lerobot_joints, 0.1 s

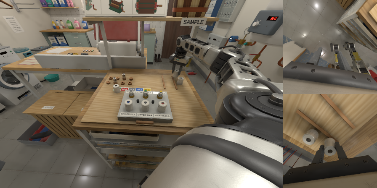R joints 78 73 -72 51 79 -90 -123, 415 -650 67, 2 -10 -100, 98 18 0, 36. L joints 115 53 -104 121 -74 88 -132, 363 191 143, 0 0 -100, -32 -95 0, 50. Torso joints 413. Base. Head -40 41. Camera 104 -54 404, 57 -48 -66, -64 -76 0
{"right_j1.pos": 78.5, "right_j2.pos": 73.1, "right_j3.pos": -72.3, "right_j4.pos": 51.4, "right_j5.pos": 78.6, "right_j6.pos": -90.1, "right_j7.pos": -122.8, "right_grip.pos": 33, "left_j1.pos": 115.3, "left_j2.pos": 52.6, "left_j3.pos": -103.9, "left_j4.pos": 120.9, "left_j5.pos": -73.6, "left_j6.pos": 88.0, "left_j7.pos": -132.4, "left_grip.pos": 46, "t1.pos": 413.1, "forward.pos": 0.0, "left.pos": 0.0, "turn_left.pos": 0.0, "pan.pos": -40.2, "tilt.pos": 41.4}

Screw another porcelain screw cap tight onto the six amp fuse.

{"right_j1.pos": 76.9, "right_j2.pos": 74.5, "right_j3.pos": -71.5, "right_j4.pos": 62.6, "right_j5.pos": 79.7, "right_j6.pos": -90.4, "right_j7.pos": -126.4, "right_grip.pos": 28, "left_j1.pos": 115.3, "left_j2.pos": 52.6, "left_j3.pos": -103.9, "left_j4.pos": 120.9, "left_j5.pos": -73.6, "left_j6.pos": 87.9, "left_j7.pos": -132.4, "left_grip.pos": 46, "t1.pos": 413.2, "forward.pos": 0.0, "left.pos": 0.0, "turn_left.pos": 0.0, "pan.pos": -40.1, "tilt.pos": 41.4}
